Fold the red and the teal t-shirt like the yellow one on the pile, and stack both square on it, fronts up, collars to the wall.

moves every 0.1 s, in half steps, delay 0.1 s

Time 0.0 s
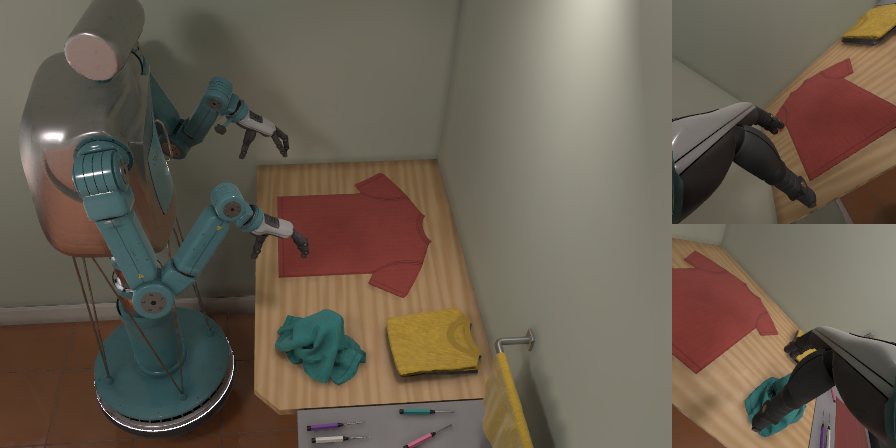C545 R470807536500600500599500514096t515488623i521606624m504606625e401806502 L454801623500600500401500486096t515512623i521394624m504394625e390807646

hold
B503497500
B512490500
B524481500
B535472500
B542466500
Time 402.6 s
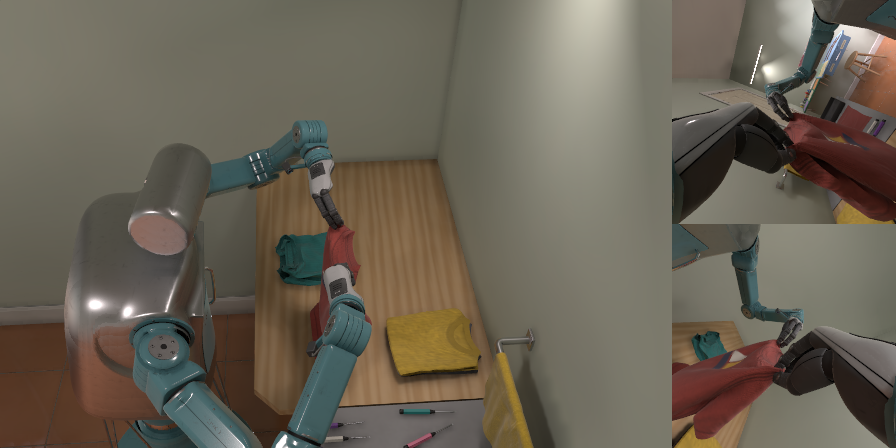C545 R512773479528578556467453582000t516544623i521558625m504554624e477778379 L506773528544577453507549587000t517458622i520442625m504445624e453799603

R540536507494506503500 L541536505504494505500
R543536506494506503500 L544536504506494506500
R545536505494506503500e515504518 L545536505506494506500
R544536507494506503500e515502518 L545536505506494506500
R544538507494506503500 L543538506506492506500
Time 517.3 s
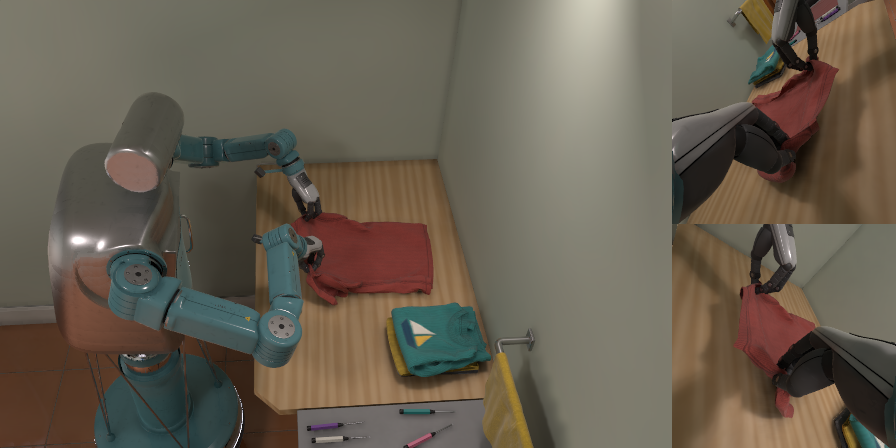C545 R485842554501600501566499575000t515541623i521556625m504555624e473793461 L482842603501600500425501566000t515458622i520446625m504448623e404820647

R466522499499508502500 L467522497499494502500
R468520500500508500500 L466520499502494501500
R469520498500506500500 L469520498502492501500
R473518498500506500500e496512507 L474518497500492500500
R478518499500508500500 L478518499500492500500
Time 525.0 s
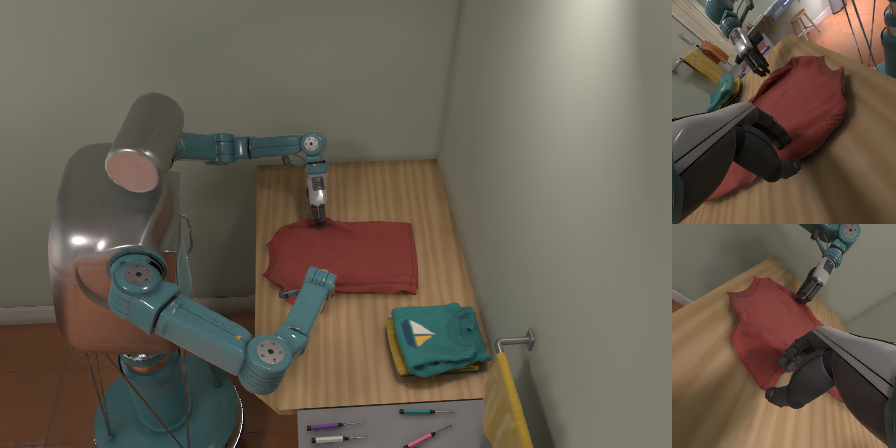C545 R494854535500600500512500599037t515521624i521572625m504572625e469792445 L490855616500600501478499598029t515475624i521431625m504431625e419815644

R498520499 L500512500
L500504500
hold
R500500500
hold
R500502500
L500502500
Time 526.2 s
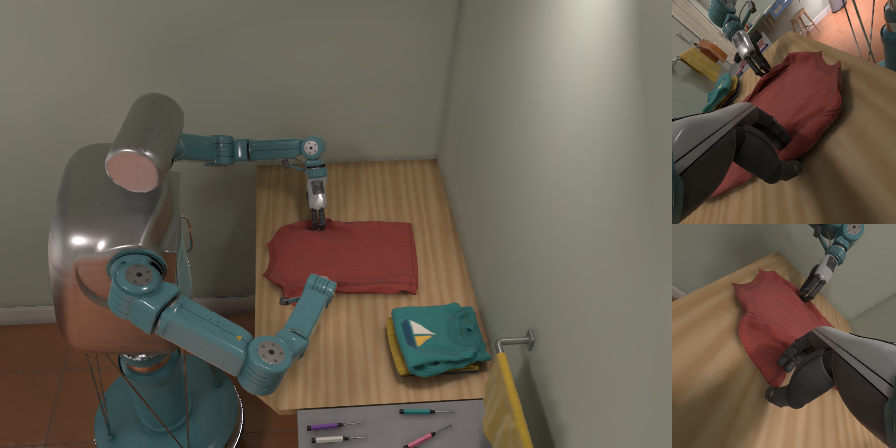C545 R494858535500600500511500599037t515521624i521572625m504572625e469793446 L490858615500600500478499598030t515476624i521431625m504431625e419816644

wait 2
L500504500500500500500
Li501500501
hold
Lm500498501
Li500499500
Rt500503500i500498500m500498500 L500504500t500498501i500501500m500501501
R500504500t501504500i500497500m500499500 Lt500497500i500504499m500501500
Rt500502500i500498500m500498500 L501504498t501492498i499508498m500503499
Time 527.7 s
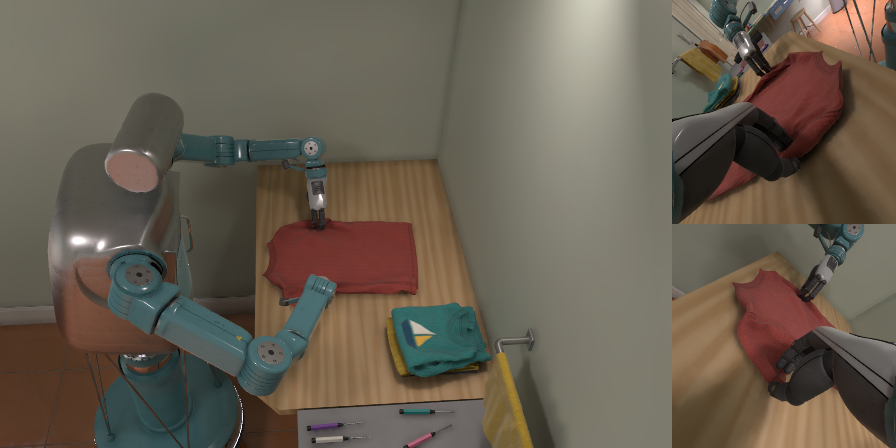C545 R494859535500600500511500599025t515527624i521567625m504569625e469793446 L490858615500600500478500598017t516468623i521437625m504435624e419816644

Rt501516496i500490498m500495499 Lt501487496
R499504497m500495499 Lt501491497i500507498m500504499
Rt501509497i500493498m500495499 L500502500t500496499i500504499
Rt500503500 L500504500t500498500i500503500m500501501
Rt500498501i500500501m500499500 Lt500501501i500501500
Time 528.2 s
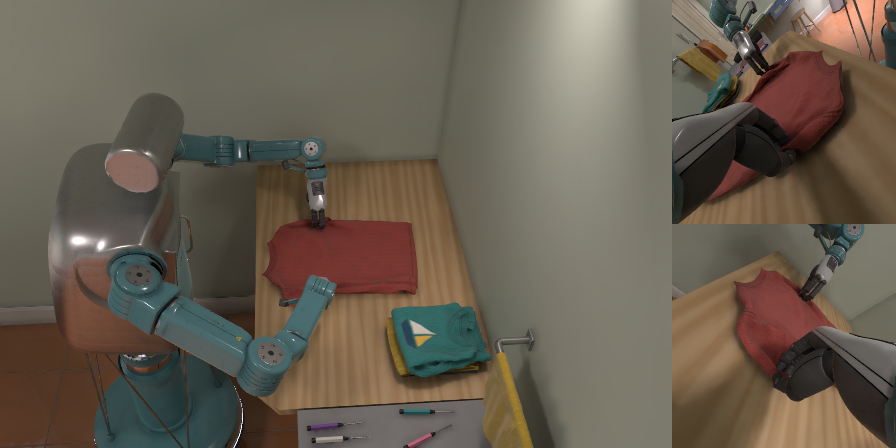C545 R494859534500600500511500599003t517542620i521557623m504562623e469793445 L490858615500600500478500598003t516459621i521443623m504440623e419816644

R500504500t499496502i500501501m500501501 Lt500503501i500500501
Rt499495502i500502501m500501501 L500504500t500503501i500499501
Rt499495502 Lt499503501m500499501
Ri500503501m500501501 Lt499503501i500498501
R501504498t500496501i500503501 Li500497501
Rt500496502i500504502m500501502 Lt500503501m500500501
Rt500500501i500503501m500502501 L501504498t500498500i501500500m500499501
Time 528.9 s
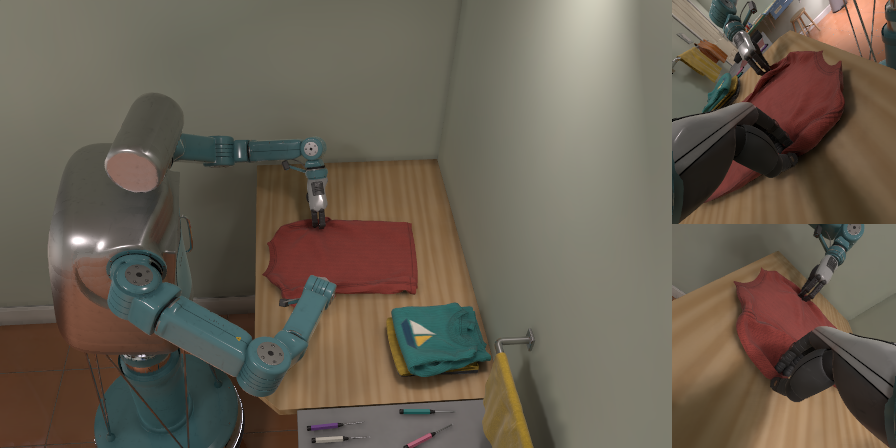C545 R494859534500600500511500599010t515535623i521558624m504562624e469793445 L490858615500600500478500598007t515464623i521443624m504440624e419816644

R501504498t501509498i500498500m500499500 Lt501492498i500504499m500501500
Rt501517495i500493498m500496499 Lt501487496i500507498m500502499
R501504498 Lt501487496i499507498m500503500
Rt501511496i500493498 Lt501488495i499508497m500503499
R499502497t501510496m500497500 L500504500
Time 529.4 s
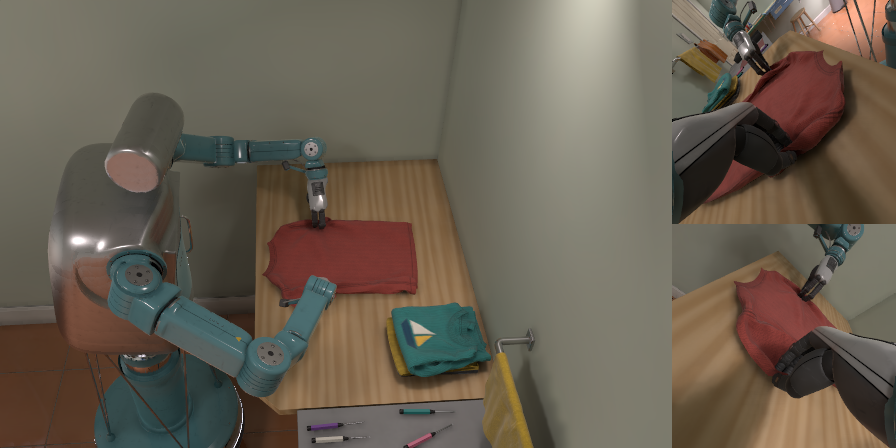C545 R494859534500600500511500599001t516542622i521557624m504559624e469793445 L491858615500600500478500598001t516460623i521445624m504443624e419816644

Ri499492497 Lt501487495m500503499
R499504497t501511496i499491497m500497499 L501504498i500509497
Rm500497499
hold
Rt501512495
Ri500490497
Rm500497499
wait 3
Rt501513495
hold
hold
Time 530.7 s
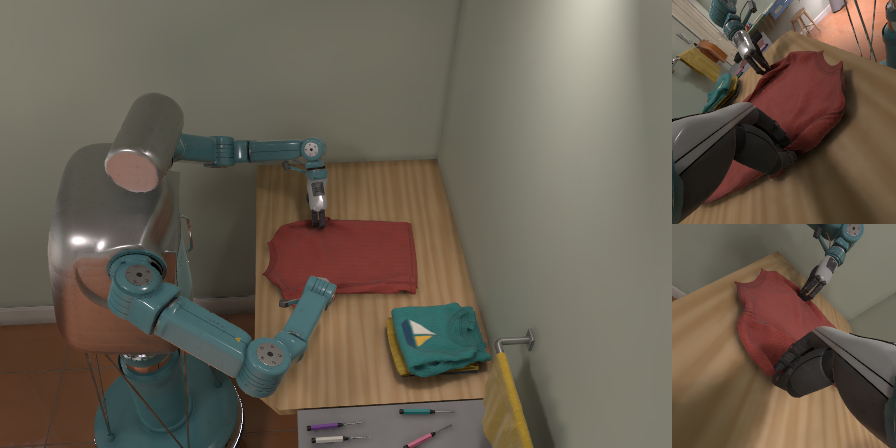C545 R494859533500600500511500599000t516542623i522557625m504557624e468793445 L491858614500600500478500598001t516460623i521446624m504444623e419816643

R498494499m501497499 L500498500
R497484498 L500492500
R496474500 L500486500
R495468501i499490496m500496499 L500482500m500503499
R495466501 L500482500
R495466501 L501482498
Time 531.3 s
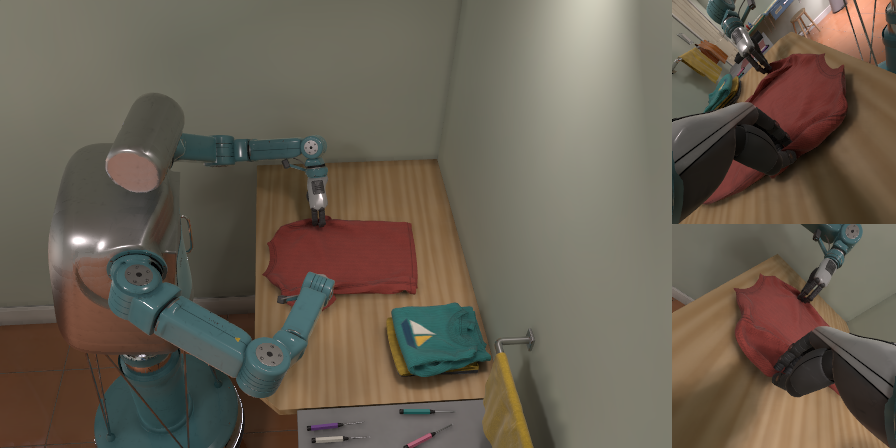C545 R493853533500600500511500599000t516542623i522557625m505557624e469790443 L491855614500600500478500598000t515460623i521445625m504444623e419816644

R495464501 L501480498i499510496
R494464503 L499480497
R495462509496500500500 L499480497
R494462515493500500500 L500480496
R494462522491500499500 L500480496
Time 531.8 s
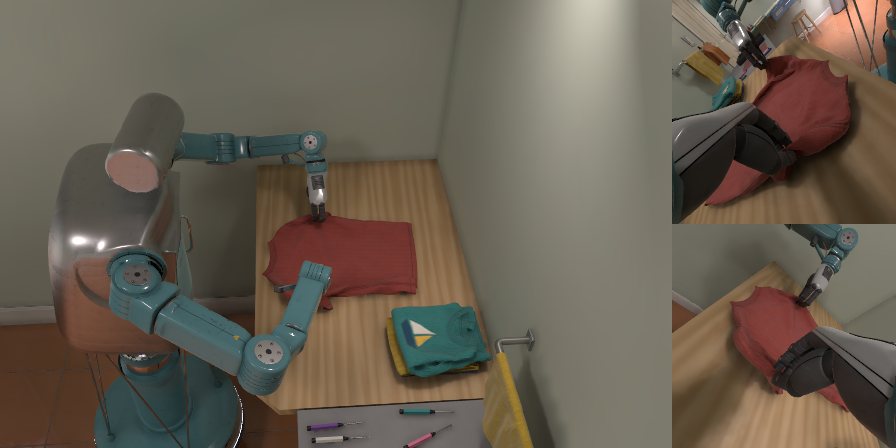C545 R491844534500600498511502599000t516542623i522557625m504557624e470785444 L491850614500600500478500598000t515460623i521445624m504445623e420814645

R494464527490500501500e519470532 L501480494
R494466531490500501500 L501480491
R494470531491500499500 L499480490
R494474531491500499500 L500482488
R496478532491498499500 L500482488
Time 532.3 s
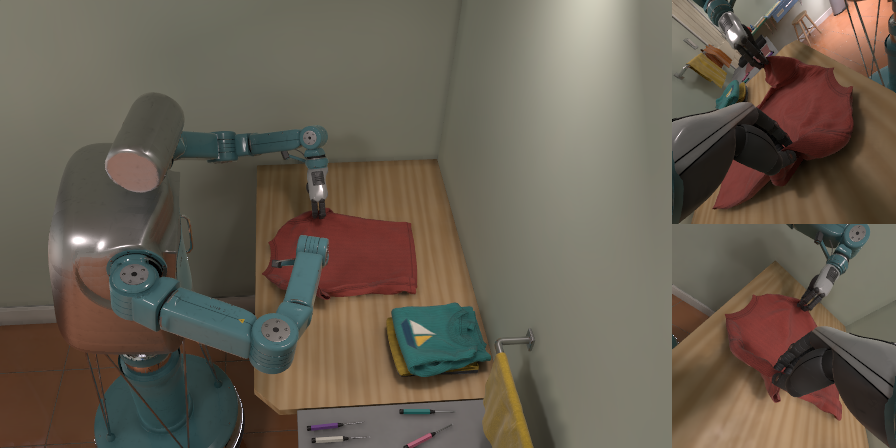C545 R490835541500599490511510599000t516542623i522557625m504557624e475779453 L491845612500600500478500598000t515460623i521445624m504445623e421813645

R497482533491498499500 L500484488
R497484533493498500500 L500484488
R497486533493498500500 L499486486
R496490532493496500500 L499488486
R497494530493498500500 L500490488
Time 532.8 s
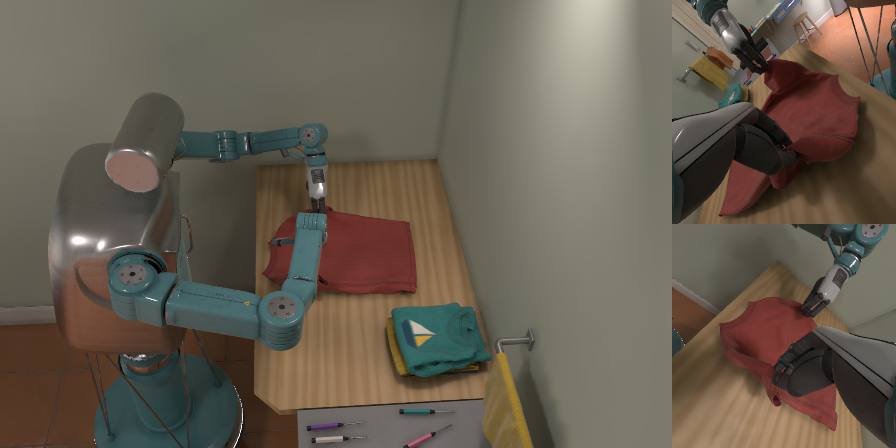C545 R489830550500598482509518598000t516542623i522557625m504557624e478775465 L490841608500600500478499598000t515460623i521445624m504445623e423812645

R497494526495498501500 L501490491
R498496515 L500494493
hold
hold
hold
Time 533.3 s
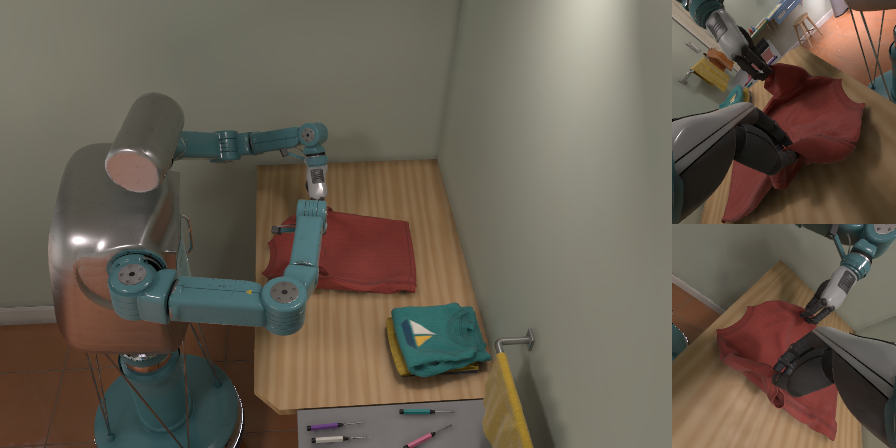C545 R488829554499598479508521597000t516542623i522557625m504557624e478775469 L490839606500600500478500598000t515460623i521445624m504445623e423812644

hold
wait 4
R499502509498500499500 L502500501498500499500
R499504518 L502500501496500500500
R499506525 L499500502
R499508525497498501500 L499500502496500500500
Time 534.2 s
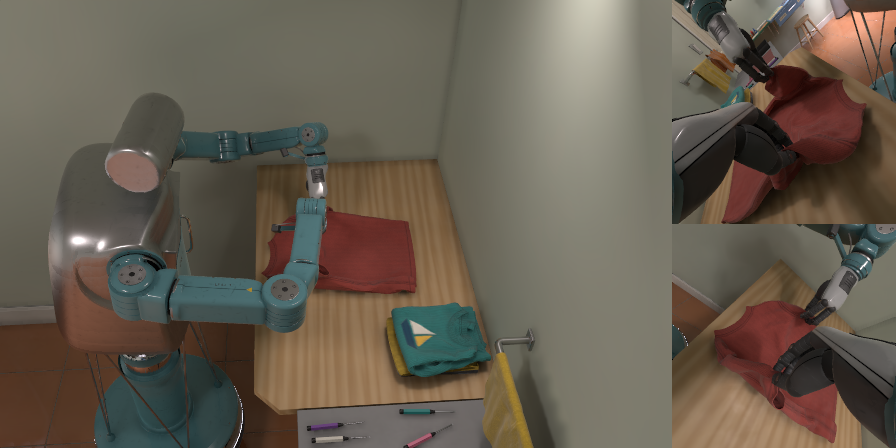C545 R488830557500598478508522597000t516542623i522557625m504557624e478775473 L491839607500600498478502598000t515460623i521445624m504445623e423813644

R498508527 L499500502496500500500
R497510529e498496531 L501500503496500500500
R497512529498498499500e498498531 L500500500495500501500
R499512530 L500500500493500500500
R500516528
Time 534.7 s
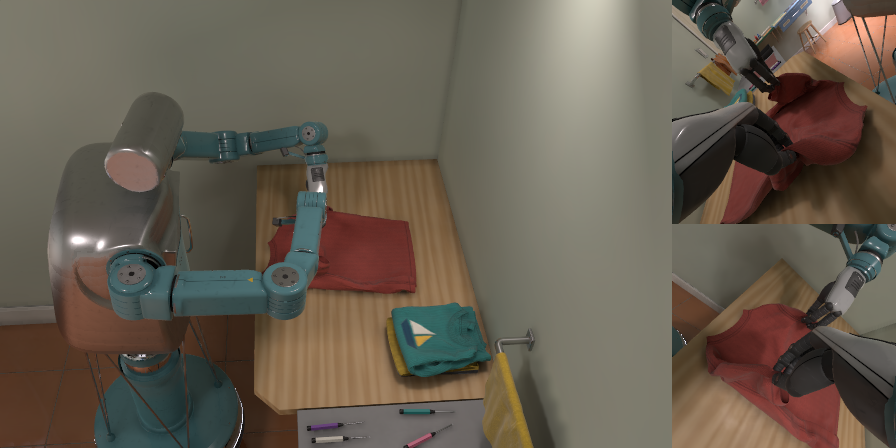C545 R488833564500597476506524597000t516542623i522557625m504557624e478775481 L490839606500600493478506597000t515460623i521445624m504445623e422813644

R500516528 L501500503496500500500
R497520529503498499500 L499500502493500500500
R500522528 L499500502493500500500
R501526526504498500500 L502500501494500499500
R501526526 L502500501494500499500
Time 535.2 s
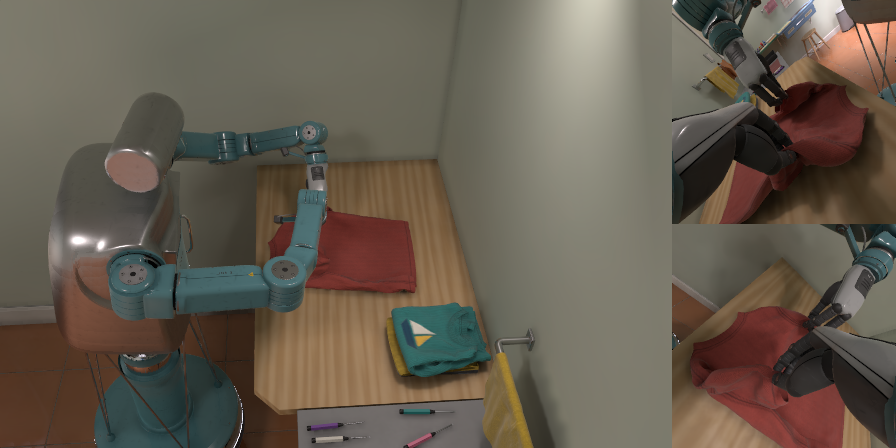C545 R488838571500598478505522597000t516542623i522557625m504557624e476779488 L491839607500599488478512597000t515460623i521445624m504444623e422814644

R499526525504500500500 L499500502493500500500
R499526525 L499500502495500501500
R501528522504500500500 L499500502496500500500
R501526519505498499500 L500500500494500499500
R500524516507498500500 L499500502493500500500
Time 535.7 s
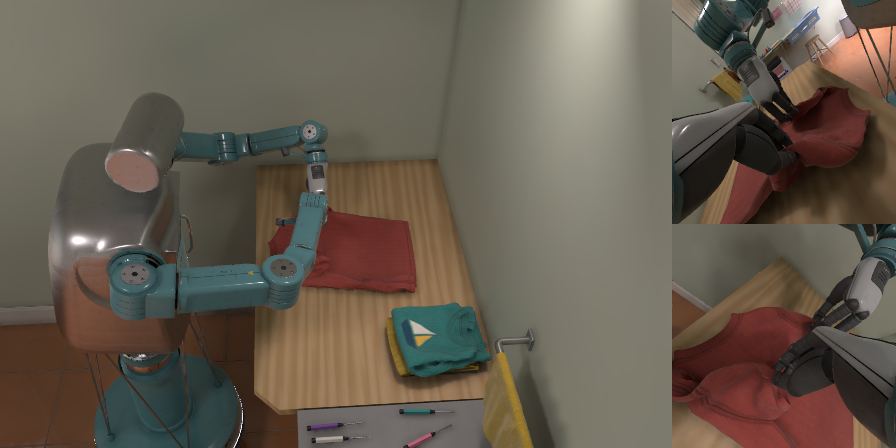C545 R488845577500598481505519598000t516542623i522557625m504557624e474784493 L490839607500598483478517596000t515460623i521445624m504444623e421814644

R499522518507500500500
R500522516 L501500503496500500500t502487495
R501522514504500500500 L502500501496500500500
R500520512504500500500 L500500500496500500500
R499516509505500499500
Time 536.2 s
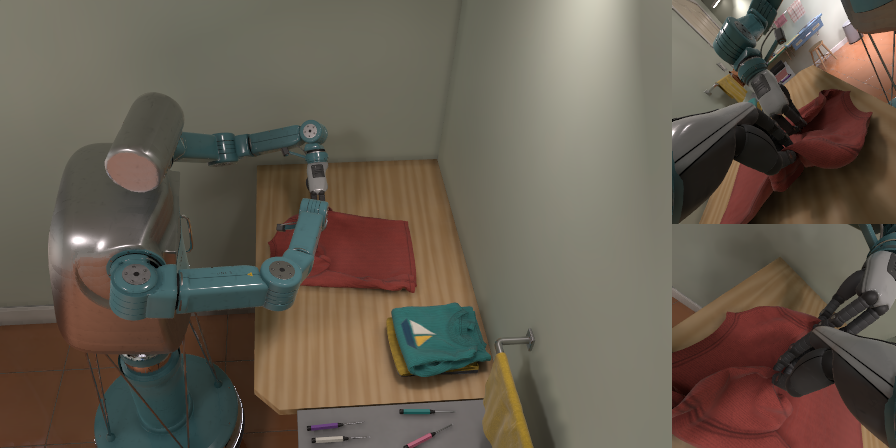C545 R488851581500599486505514599000t516542623i522557625m504557624e473789495 L491839607500598478478521595000t515460623i521445625m504444623e421815644

R499510506
hold
hold
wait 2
R501500503506500501500
R500500504511500501500e502502488
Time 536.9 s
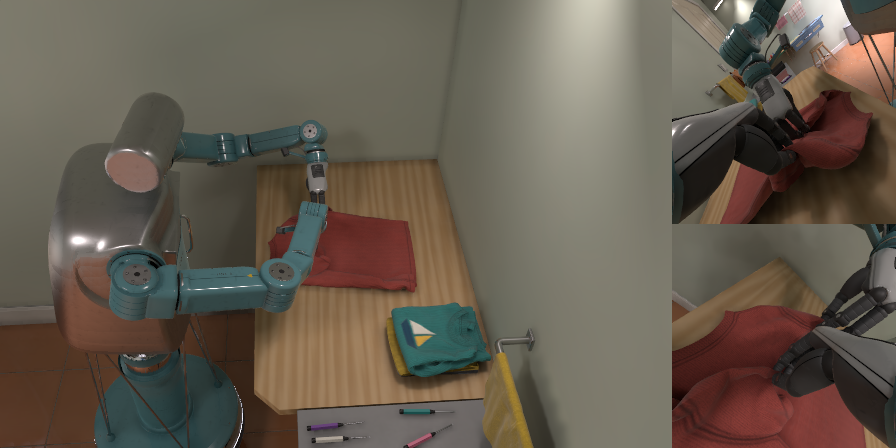C545 R488852582501599488504512599000t516542623i522557625m504557624e472790495 L490839607500598478478521595000t515460623i521445625m504444623e421815644

R499500506515500502500
R498500508516500500500
R498502508518500501500
R499500509521500500500
R499500509521500500500
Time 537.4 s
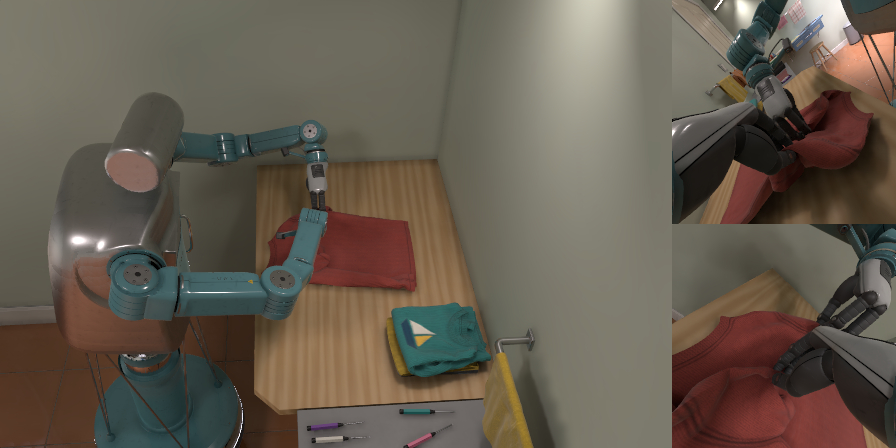C545 R488853585500600502504498600000t516542623i522557625m504557624e473794490 L490839607500598478478521595000t515460623i521445625m504444623e421815644

R499502511521500500500
R499502511521500500500
R499502509519500499500
R499502506516500500500
R499500506513500501500
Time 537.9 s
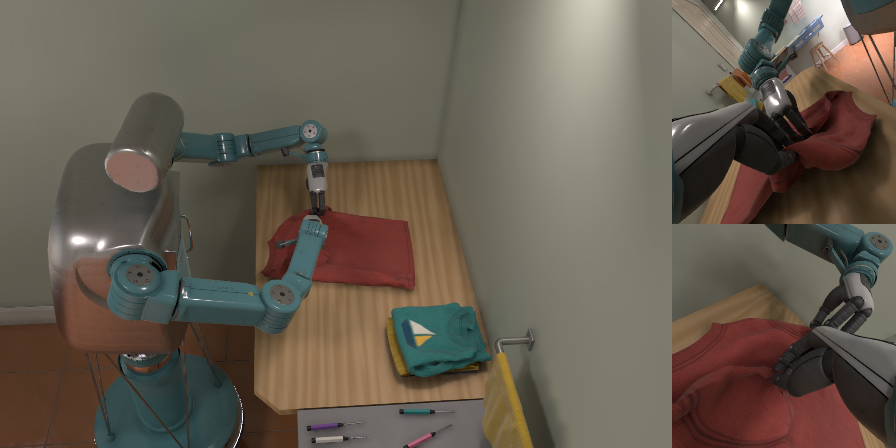C545 R487853588500598520504480598000t516542623i522557625m504557624e471799486 L490839607500598478478521595000t515460623i521445625m504444623e421815644

Rt501513495
hold
Ri498489496
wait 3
Rt502514495
hold
R500502500497500501500
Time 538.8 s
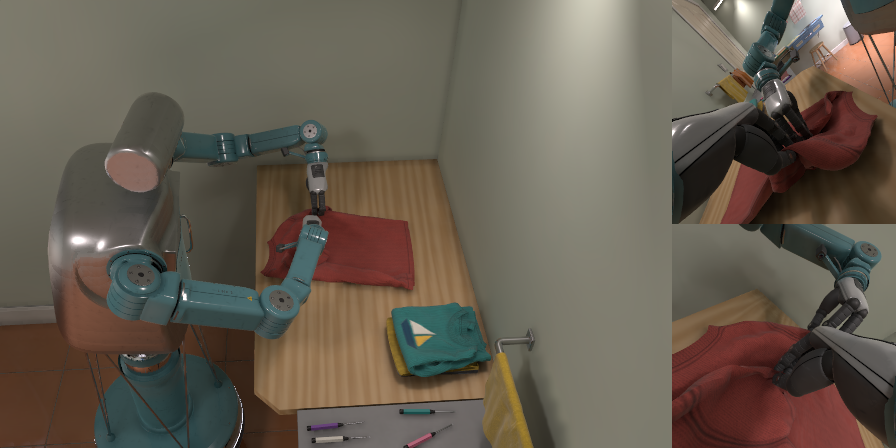C545 R487853589500597524504476597000t515543623i521557625m504557624e471800485 L490839607500598478478521595000t515460623i521445625m504444623e421815644

R498504499491500499500m500496498
R499506497487500499500
R499504497485500498500
R499506497484500500500
R499506497484500500500
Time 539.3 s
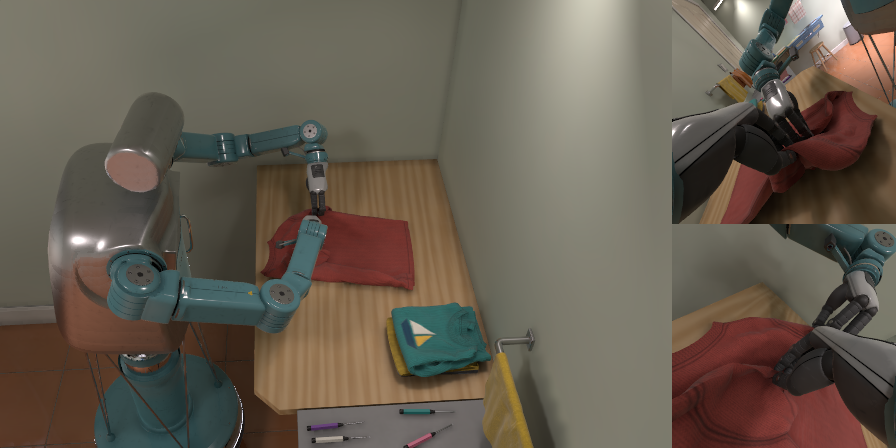C545 R487854588500599513504487599000t515543623i521557625m504557624e471798489 L490839607500598478478521595000t515460623i521445625m504444623e421815644

R499506497484500500500
R500504496487502499500
R499504497491500499500t502510496i500491497m500497499
R499502497t501502499i500496499m500499500
R499500497t500489501i500505500m500506501
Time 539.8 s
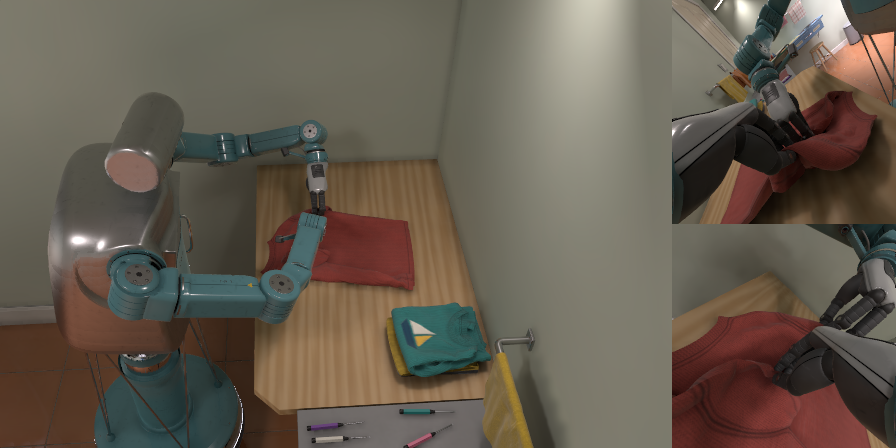C545 R487855587500600503504496600000t515542623i521557625m504557625e471795492 L490839607500598478478521595000t515460623i521445625m504444623e421815644

R499500497t500493501i500501500m500502501
R499500497t500487501i500508500m500507500
R499500497t500489501i500509500m500508500
hold
hold
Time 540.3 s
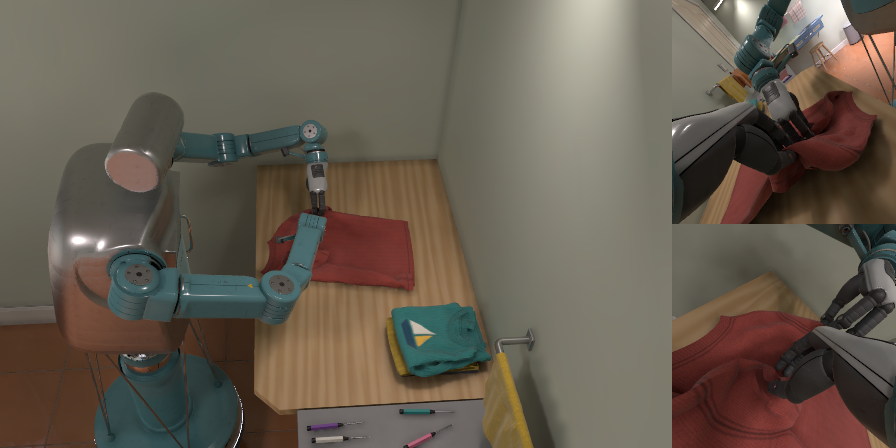C545 R487855586500600504504496600024t515527625i521566625m504566625e472795491 L490839607500598478478521595000t515460623i521445625m504444623e421815644

hold
hold
R500488500t500499500i500501500m500501500
R501472498
R502462497t500498500i500502500m500502500e511474493
R500460496t500499500i500501500
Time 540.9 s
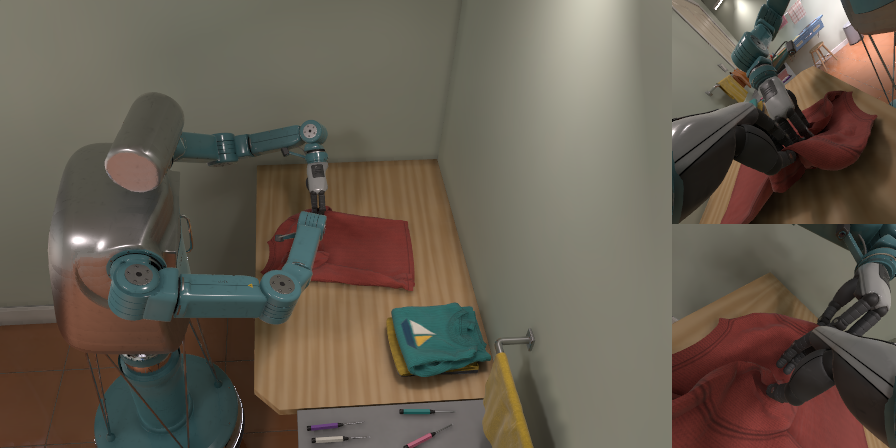C545 R487852586500600504504496600029t515525625i521569625m504569625e473793490 L490839607500598478478521595000t515460623i521445625m504444623e421815644

R501464494500502500500t500498500i500501500m500502500
R501468489499504502500m500501500
R504470477499506502500
R505470466498506499500i500501500
R508470454498508499500
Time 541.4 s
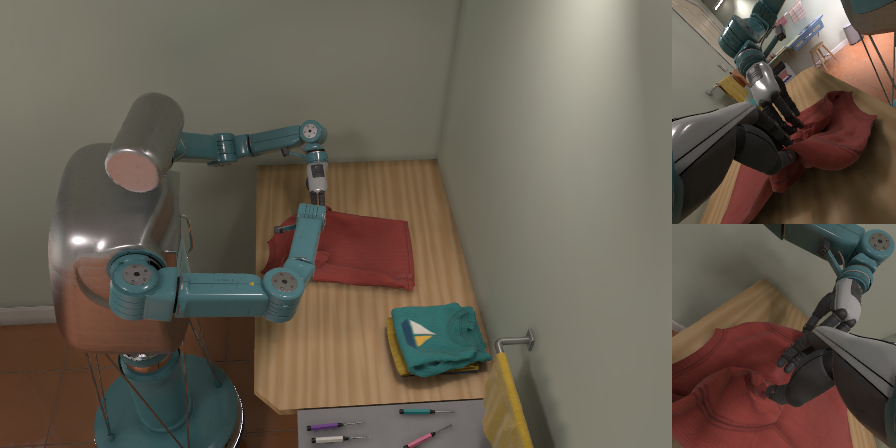C545 R487843582500600503508497600032t515523625i521570625m504570625e475787485 L490839607500598478478521595000t515460623i521445625m504444623e421815644

R510472446497508501500
R512476438497508501500e507478439
R514478432497506501500t500499500m500501500e505478436
R514482432497506501500
R514486435499508502500
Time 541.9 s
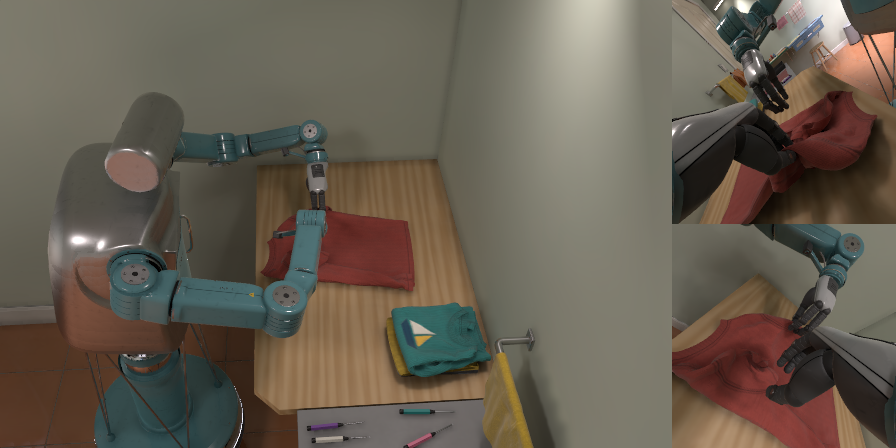C545 R490836567501600501514499599033t515523625i521571625m504571625e477783469 L490839607500598478478522595000t515460623i521445625m504444623e421815644

R516494440499508502500
R519498446497508501500
R524500454497508501500
R528498459500508500500
R534500462500508500500
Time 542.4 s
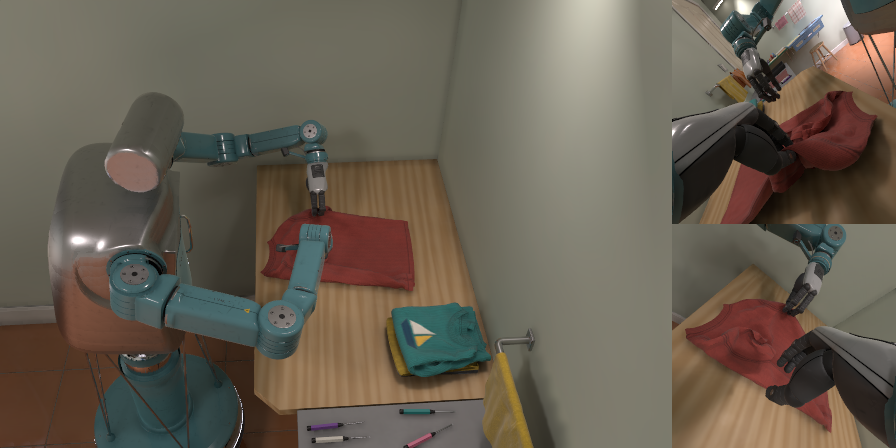C545 R496835552500600500521500598034t515522625i521571625m504571625e475782457 L490839607500598478478522595000t515460623i521445625m504444623e421815644

R536500465500508500500
R538500469500508500500
R539500472500508500500e498492487
R537500475500506500500
R533500479500506500500
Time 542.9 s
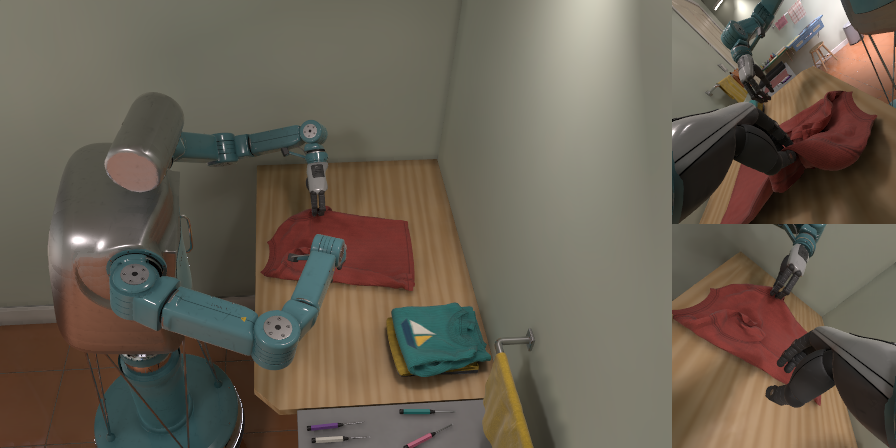C545 R505834544500600501528499596034t515522625i521571625m504571625e474781453 L490839607500598478478521595000t515460623i521445625m504444623e421815644

R521500487
hold
R501500498
hold
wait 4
L499498497502502501500
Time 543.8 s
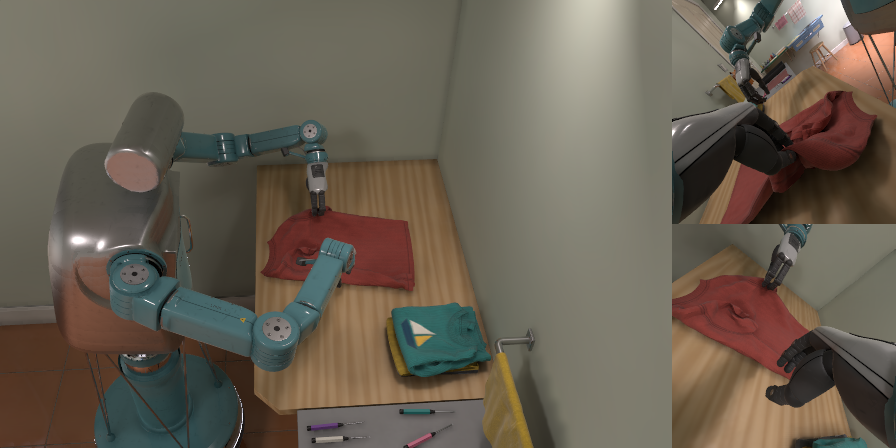C545 R509834541500600501530499595034t515522625i521571625m504571625e474781452 L490839607500598478478521595000t515460623i521445625m504444623e421815644

L499494495506502501500
L498492492510502499500
L497492489513504498500
L498494487513504501500
L498496483513504501500
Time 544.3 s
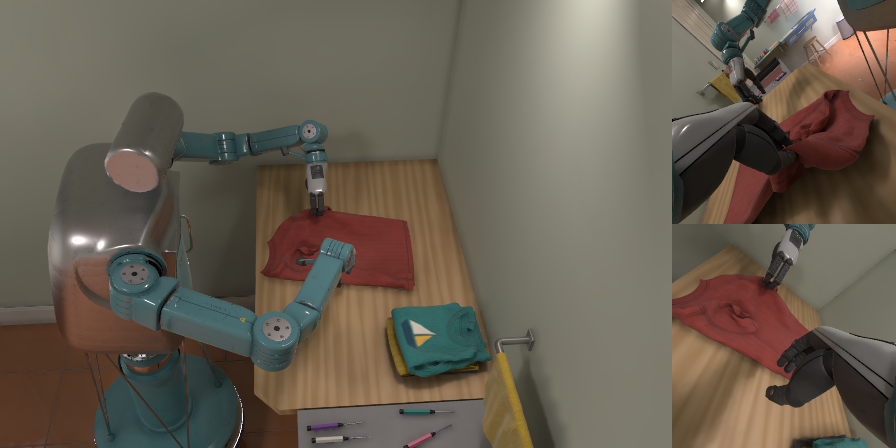C545 R509834541500600501530499595034t515522625i521571625m504571625e474781452 L490838605499599487481513597000t515460623i521445625m504445623e422813644

L499498481514504499500
L498498480514504499500
L497500477516502500500
L499502474516502500500
L501506470516502500500
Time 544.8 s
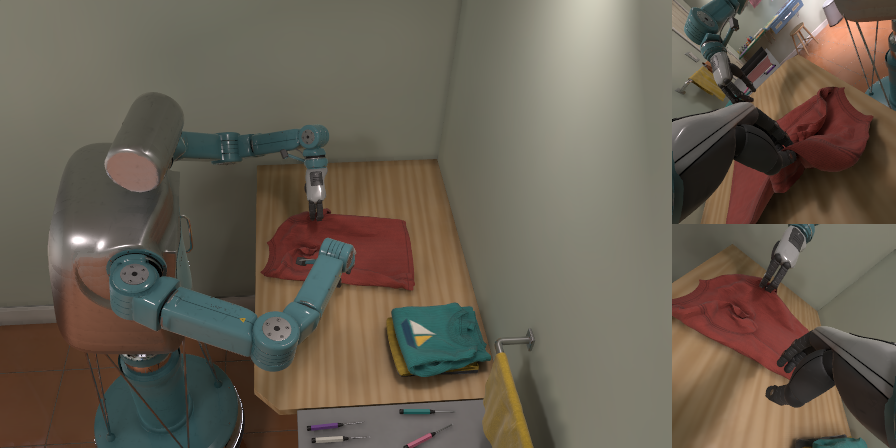C545 R509834541500600501530499595034t515522625i521571625m504571625e474781452 L490838600500600501483499599000t515460623i521445624m504445623e425813642

L500514468516502500500
L498520467517500498500
L498522467517500498500
L501524470514500499500
L500526472513500501500
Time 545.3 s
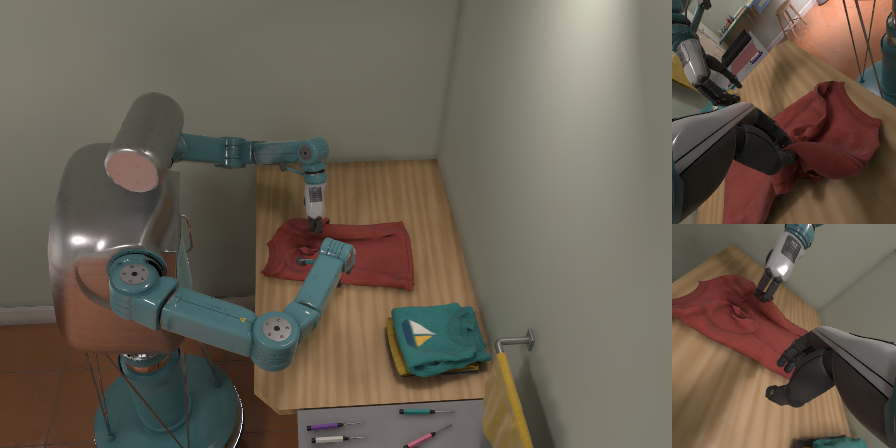C545 R509834541500600501530499595034t515522625i521571625m504571625e474781452 L489843592500599516484485597000t515460623i521445624m504445623e429814638

L499528474512500500500
L500530477510500499500
L499530481509500501500
L499528486509500501500
L501516491
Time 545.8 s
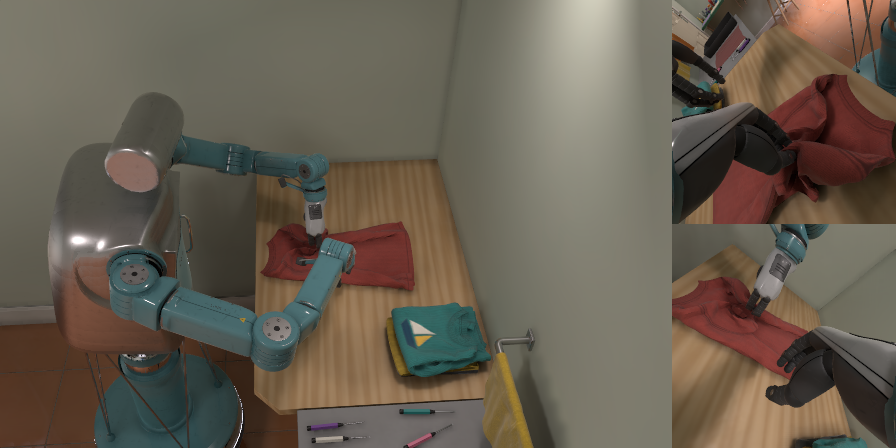C545 R509834541500600501530499595034t515522625i521571625m504571625e474781452 L489850587500597525484475596000t515460623i521445624m504445623e431816634

L500506496
hold
hold
hold
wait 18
L501502503494500499500
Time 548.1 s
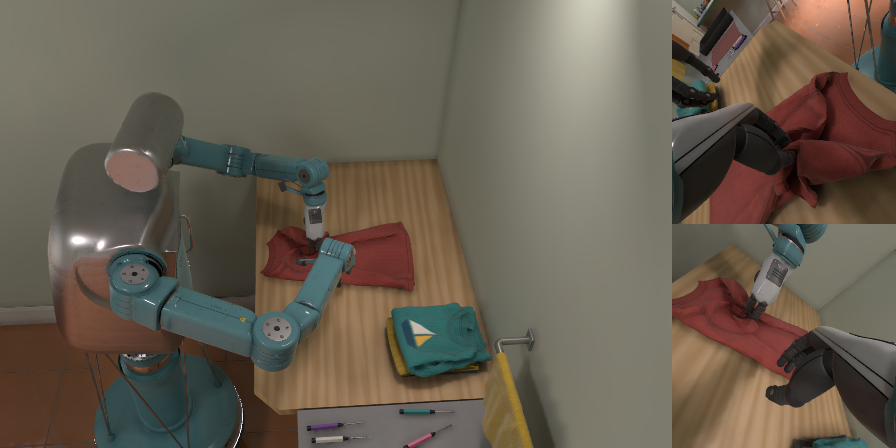C545 R509834541500600501530499595034t515522625i521571625m504571625e474781452 L489851587500597525484475595000t515460623i521445624m504445623e431816633

L500504504488500500500
L499506509484500500500
L499508509482500499500
L500508507484498500500
L500506507486498501500i500509496
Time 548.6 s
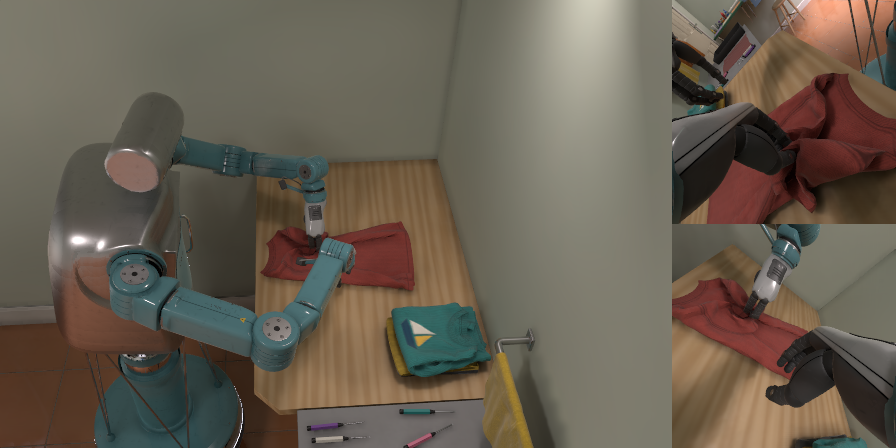C545 R509834541500600501530499595034t515522625i521571625m504571625e474781452 L489852588500599513484488598000t515460623i521445624m504445623e427818636

L501502503t501492497i500506497m500500501
L500502500t500501500i500499499m500497501
L500500496t500511502i500490501m500491502
Lt500509502i500494501m500495501
L499500497t500513502i500489502m500492501
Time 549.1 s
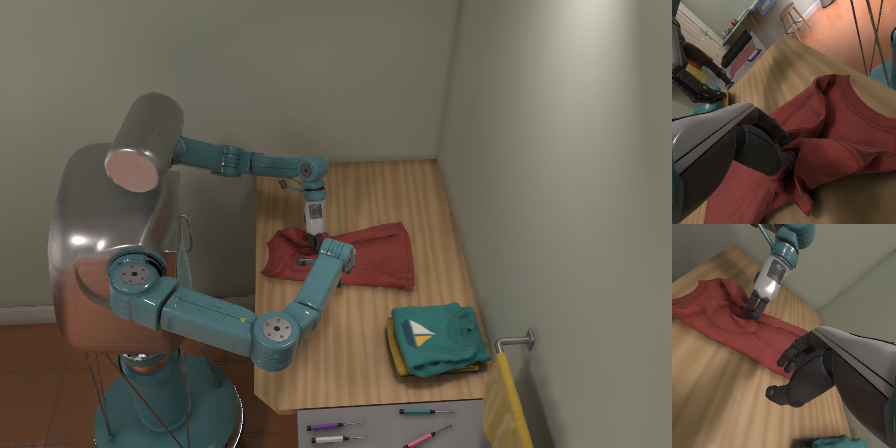C545 R509834541500600501530499595034t515522625i521571625m504571625e474781452 L489853588500600509483491598013t515466624i521438625m504438625e426818636

Li500493500m500494500
Lt500506500
Li500498500
hold
L500498500t500501500m500499500
L500490500
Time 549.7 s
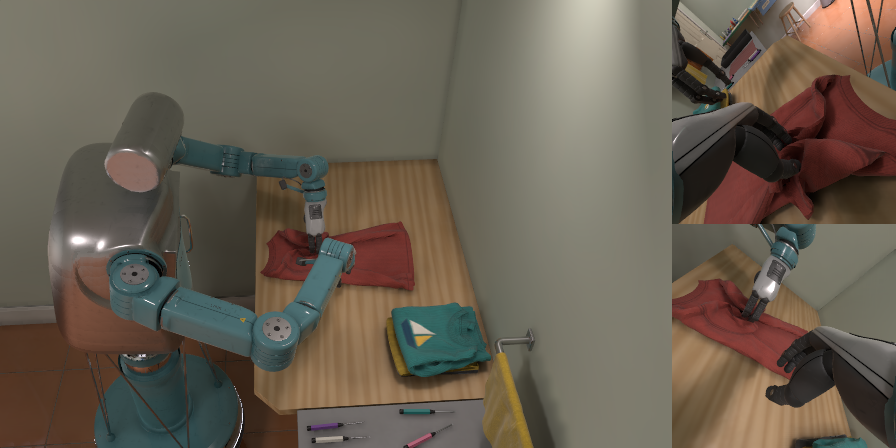C545 R509834541500600501530499595034t515522625i521571625m504571625e474781452 L489853588500600509483491598028t515474624i521432626m504432625e426819636

L500482500t500501500i500499500m500499500
L500476500m500499500
L500472500t500502500i500498500m500498500
L501474503m500499500
L500478504m500499500
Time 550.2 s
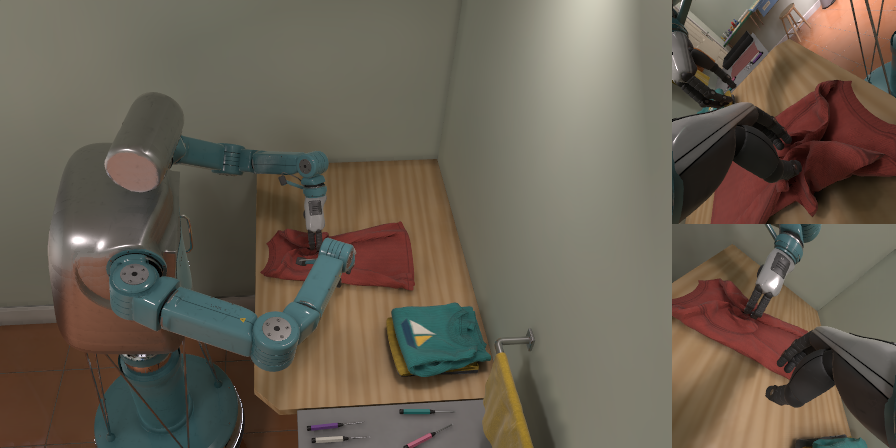C545 R509834541500600501530499595034t515522625i521571625m504571625e474781452 L489847588500600509483491598031t515476624i521430626m504430625e427817636

L501480505497500501500
L502484508496500500500
L504488514494498499500
L506490522494498499500m500499500
L507490527495498501500
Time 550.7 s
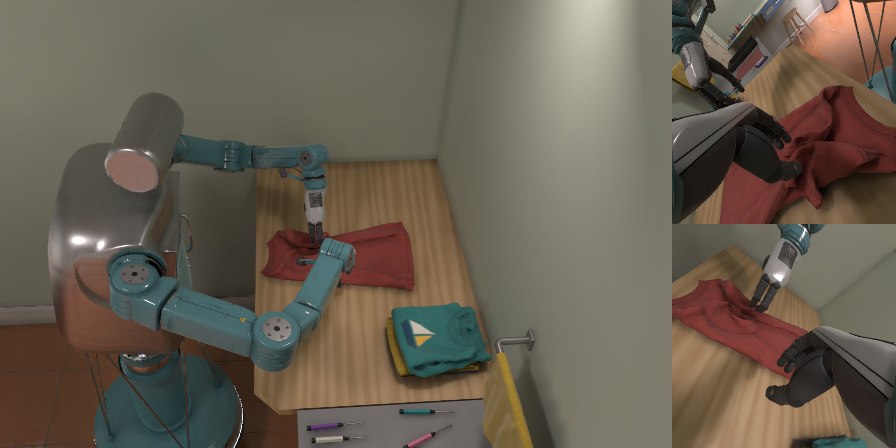C545 R509834541500600501530499595034t515522625i521571625m504571625e474781452 L490843590501600506482495598032t515477624i521430626m504430625e427815638

L508492530495498501500
L510494531496498500500
L509496533496498500500t500501500i500499500
L508498530496498500500
L508500526
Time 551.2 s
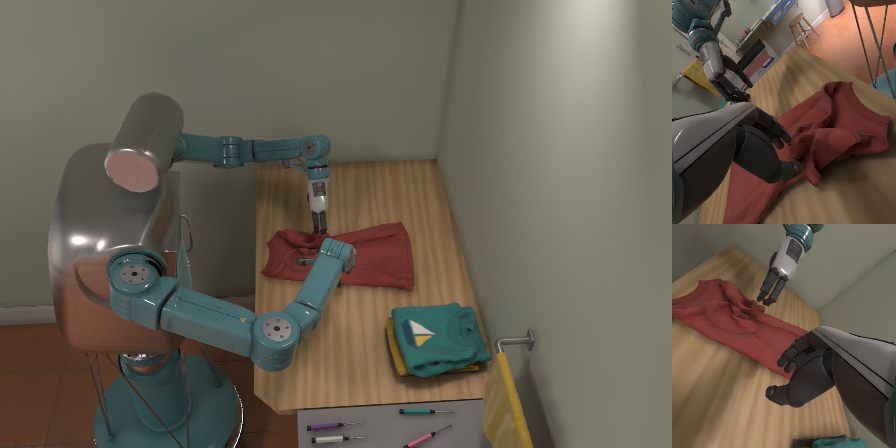C545 R509834541500600501530499595034t515522625i521571625m504571625e474781452 L492841598500600501481499598033t515477624i521429626m504429625e426813641

L504500516
hold
L500500500500500500500
hold
hold
L499500502500484500500
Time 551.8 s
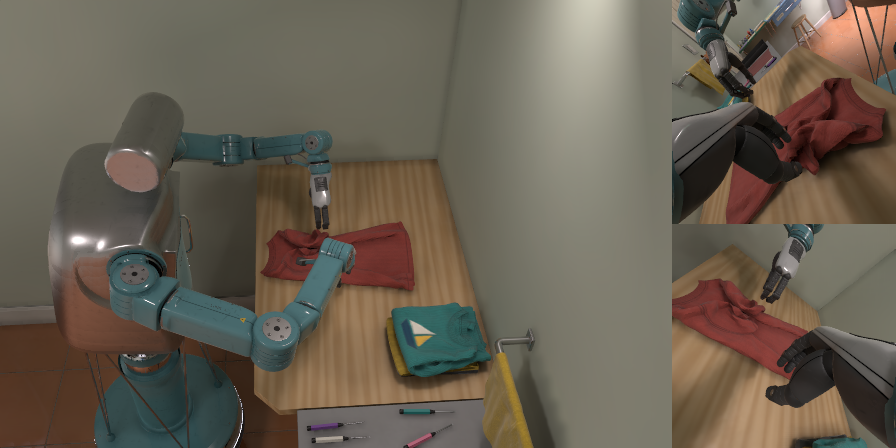C545 R509834541500600501530499595034t515522625i521571625m504571625e474781452 L493841601500600500480500598034t515478624i521429626m504429625e426813641

L499502506500468500500
L499502509500462500500
L500502507498462499500
L500504504498462499500
L499506506500462500500i500501500
